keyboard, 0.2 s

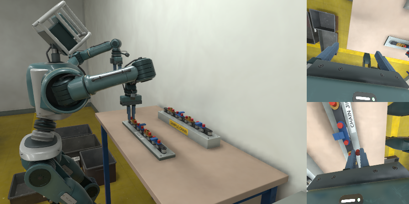R -123 377 1155, 0 100 0, -90 0 -45, 13. L -251 187 1527, 0 100 0, 42 0 -91, 110. Base. Camera 1316, 0 25 97, 100 0 0

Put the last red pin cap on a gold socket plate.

R> a1 f2 w41 x13
